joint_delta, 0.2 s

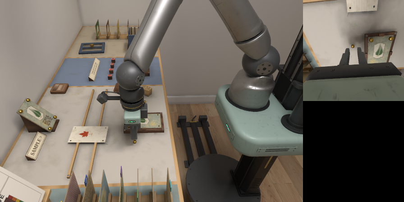R joints 10 35 37 114 -32 42 46, 478 153 48, 0 -1 -100, 1 -100 1, 22. Torso joints 475. Base. Camera 445 642 574, -4 -78 -63, -100 4 1

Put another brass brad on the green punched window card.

R495505496501496493506500 B500500500
